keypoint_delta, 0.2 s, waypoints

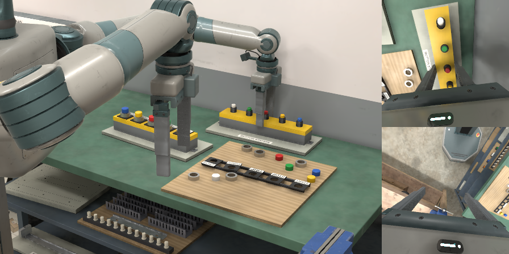R -34 509 1100, 0 100 0, 25 0 97, 128. L 235 761 1910, 0 100 0, 54 0 84, 57. Base. Camera 820, 0 38 92, 100 0 0

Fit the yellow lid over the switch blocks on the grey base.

R500500500500500500500500500 L501502501504499509493499490 B500500500
